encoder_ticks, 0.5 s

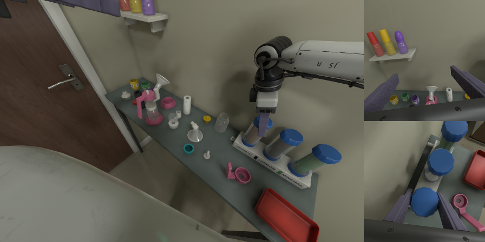R joints 107 10 -112 71 -78 96 149, 527 -131 151, -2 -34 -94, -100 5 0, 58. L joints 32 78 40 141 -95 94 39, 379 345 483, 96 -5 -29, -7 -100 -6, 128. Torso joints 391. Base. Camera 142 32 508, 61 27 -75, 40 -92 0
3261,2159,776,2851,1157,3136,3742,58,2410,2935,2499,3655,963,3113,2489,128,391,0,0,2048

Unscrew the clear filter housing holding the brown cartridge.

3292,2276,793,3094,1015,3002,3332,48,2410,2937,2498,3655,964,3112,2490,128,391,0,0,2048
